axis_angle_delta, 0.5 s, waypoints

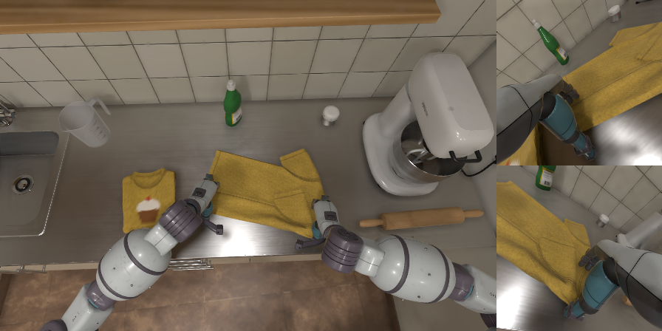R 666 -25 24, -3 -1 -100, 100 -2 -3, 99, tips 22 -1 153, 30 117 155, 6 118 155. L 685 337 23, 0 0 -100, -100 4 0, 115, tips 21 10 153, 30 -126 154, 5 -125 155. Camera 440 171 941, 40 6 -91, 14 -99 0

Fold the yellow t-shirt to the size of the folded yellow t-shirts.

right position: 0.6 0.5 2.5; rotation: 0.22 0.97 0.08 0.3; gripper: 9.9; thumb: 0.0 0.0 0.0; index: 0.0 0.0 0.0; middle: 0.0 -0.1 -0.1
left position: 0.4 -0.1 2.2; rotation: -0.22 0.97 0.08 0.4; gripper: 11.5; thumb: 0.0 0.0 0.0; index: 0.0 -0.1 -0.1; middle: 0.0 -0.1 0.0
